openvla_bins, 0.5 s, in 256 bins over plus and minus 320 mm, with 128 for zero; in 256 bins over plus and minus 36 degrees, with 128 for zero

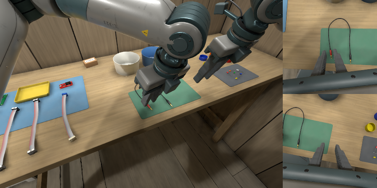R 219 -62 481, -15 47 87, 89 -32 33, 36. L 25 20 447, -19 48 86, 83 -38 40, 24. Base. Head 0 44. Camera 367, 0 -72 -70

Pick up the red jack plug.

128 128 128 128 128 128 72 127 131 133 128 128 128 47 128 128 128 128 128
